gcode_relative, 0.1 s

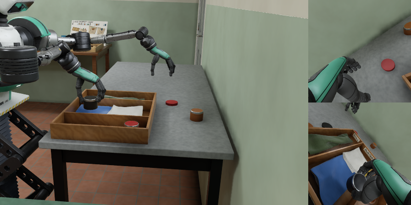R 378 38 944, 1 0 -100, 90 43 1, 49, tips 14 15 124, 21 79 125, 4 80 125, -12 74 122, -28 75 109. L 629 431 971, 0 -1 -100, -99 -16 0, 76, tips 15 -1 124, 21 -92 126, 4 -92 125, -13 -92 121, -27 -93 108. Base. Camera 749 -1103 1325, -10 94 -32, 99 11 3

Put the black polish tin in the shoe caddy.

T1 G91 G1 X0.0 Y0.0 Z0.0 A0.0 B0.0 C0.0 S34.2
T2 G91 G1 X0.0 Y0.0 Z0.0 A0.0 B0.0 C0.0 S76.1
M100 (base) -0.1 -0.2 -0.2
